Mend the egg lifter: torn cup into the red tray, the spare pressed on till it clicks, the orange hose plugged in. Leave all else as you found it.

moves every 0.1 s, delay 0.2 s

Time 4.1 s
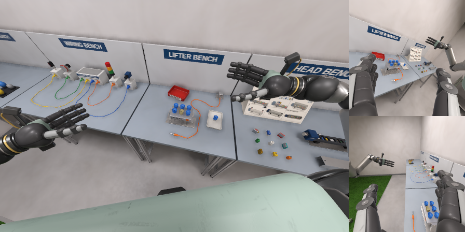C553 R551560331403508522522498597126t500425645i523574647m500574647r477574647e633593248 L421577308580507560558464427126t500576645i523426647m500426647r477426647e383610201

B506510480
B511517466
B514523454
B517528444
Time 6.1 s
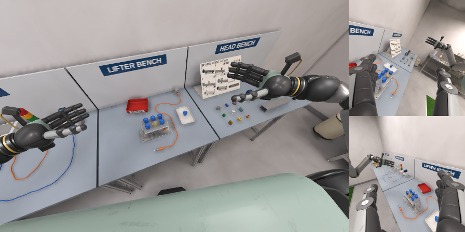C553 R551560331403507522522498597126t500425645i523574647m500574647r477574647e633594248 L422577307580507559558464426126t500576645i523426647m500426647r477426647e383610201

hold
hold
hold
hold
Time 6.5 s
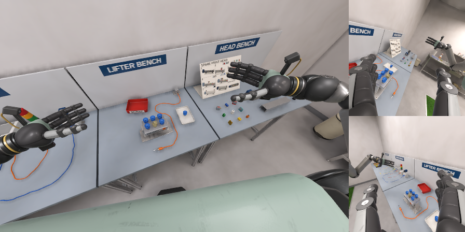C553 R551560331403508522522498597126t500425645i523574647m500574647r477574647e633593248 L421577308580507559558464427126t500576645i523426647m500426647r477426647e383610201

hold
Li500497499r500497499
Li500489495r500489495
Li500480489r500480489
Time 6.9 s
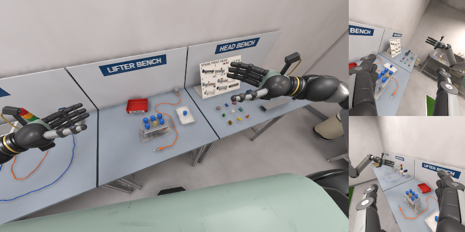C553 R551560331403507522522498597126t500425645i523574647m500574647r477574647e633593248 L421577308580507560558464427126t500576645i523426646m500426647r477426646e383610201

Li500481489r500481489
Li500484489r500484489
Li500488491r500488491
hold
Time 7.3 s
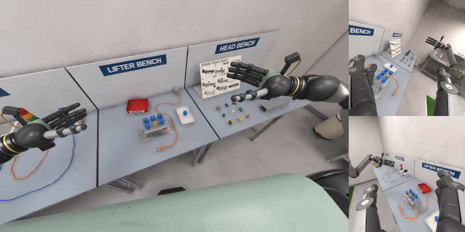C553 R551560331403508522522498597126t500425645i523574647m500574647r477574647e633593248 L421577308580507560558464427126t500576645i523407636m500426647r477407636e383610201

hold
hold
Ri500503499r500503499
Ri500512495r500512495
Ri500518491r500518491
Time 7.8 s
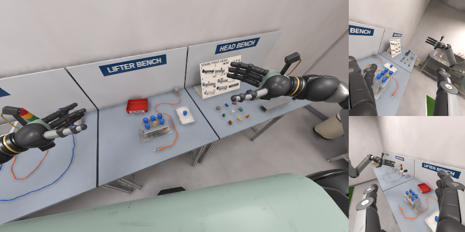C553 R551560331403508522522498597126t500425645i523574647m500574647r477574647e633593248 L421577308580507560558464427126t500576645i523397629m500426647r477397629e383610201

Ri500518490r500518490
Ri500518487r500518487
Ri500513490r500513490
hold
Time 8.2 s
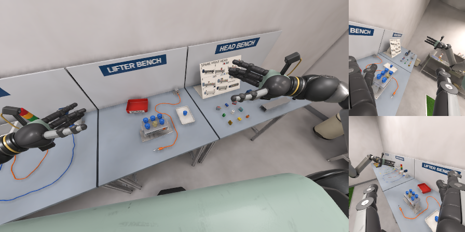C553 R551560331403507522522498597126t500425645i523593637m500574647r477593637e633593248 L421577308580507560558464427126t500576645i523397629m500426647r477397629e383610201

Ri500504496r500504496
Rt500501500 Lt500499500m500501500
R499502501502501498500t500504500m500496500 L501501501502500503500t500496500m500504500
R498507505505502496500t500507500m500493500 L503504503504501507500t500493500m500508500
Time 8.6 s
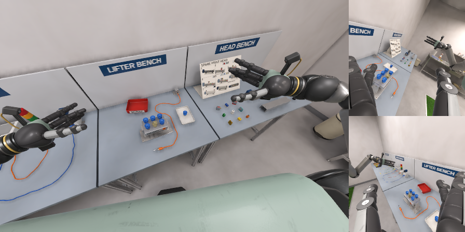C553 R551560331403507522522498597126t500424645i523600631m500574647r477600631e633593248 L421577308580507560558464427126t500575645i523397629m500426647r477397629e383610201

R495514509509503494500t500510500m500490500 L506508506506502512500t500490500m500510500
R493520514512504491500t500511500m500490500 L508512510509502518500t500489500m500510500
R491526519516505486500t500509500m500489500 L511515513513504524500t500491500m500510500
R490531523519506483500t500508499m500489499 L514518516516506528500t500493500m500510500
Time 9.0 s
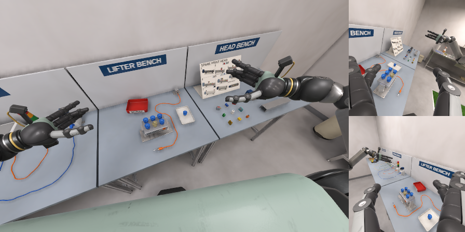C553 R549565334404512527525486596114t500433645i523598633m500565647r477598633e634592248 L423580310580514559560478423113t500567645i523397629m500436647r477397629e380608203

R489535525521505480500t500506499m500489499 L516521518518509531500t500494500m500511500
R488537526521504479500t500506500m500490500 L516522518518511531500t500494499m500511500
R487538526521503477500t500507500m500490500 L516523518519512532500t500493499m500511500
R487538525520502477500t500508500m500489500e508469521 L517523517518514531500t500493499m500511500
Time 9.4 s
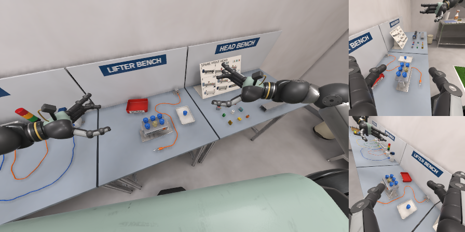C553 R545580345412528538522453585092t500442645i523598633m500551646r477598633e637586251 L430589318576533556551523417092t500558646i523397629m500448647r477397629e371599209

R488535523518501478500t500509500m500488500e506467525 L516521515516515528500t500492500m500512500
R491532520515500479500t500509500m500488500e500482526 L514518514515514524500t500492500m500512500
R493529519513500480500t500509500m500490500e491511525 L513517513514514521500t500491500m500510500
R491531519513498479500t500509500m500495500e482530528 L515518513514516522500t500491500m500505500
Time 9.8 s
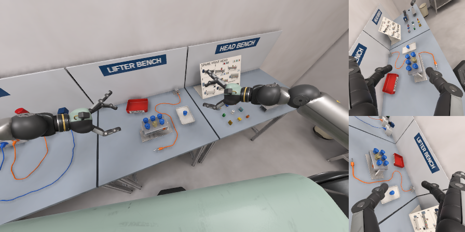C553 R540597356425544550502427568071t500450645i523598633m500539646r477598633e640574259 L437599326568552552514560421071t500551645i523397629m500462647r477397629e362585220

R489536521513496476500t500508500m500496500 L517521514516518525500t500491500m500504500
R488538523513495475500t500509500m500498500 L518522515516520526500t500491500
R487539523512495473500t500510500 L519523515516523526500t500490500
R487539521511494473500t500507499i500504497m500487498r500504497 L520523515516524525500t500492499i500501501m500513497r500501501
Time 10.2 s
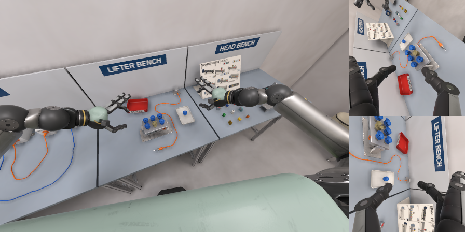C553 R536612366439556556473419552054t500459645i523598633m500531647r477598633e634583271 L443608332560563549473574438054t500541645i523397629m500469647r477397629e361584235

R488539521510492473500t500501499i500504496m500499500r500504496 L519524514516524525500t500499500m500500499e515506538
R488540520508491473500t500502500i500504496r500504496 L519524513515524524500t500499500m500498500e514501536
R488539520507491473500t500502500m500506501 L518523513514525523500t500498500m500494501e512497533
R488540520505491473500 L519524513514526522500i500500499r500500499e515500531
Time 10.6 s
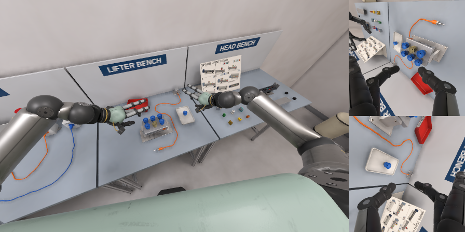C553 R531630376458568560437431534042t500466645i523601631m500525646r477601631e621594284 L451619339550574545429565473042t500534645i523398630m500475646r477398629e368589252

R489539519504491474500 L518523513514525521500
R488538517503489475500 L519522511514525520500i500499499r500499499
R489535515501489477500 L518521510513523519500
R490533514500491479500 L516520509511522518500i500497498r500497498
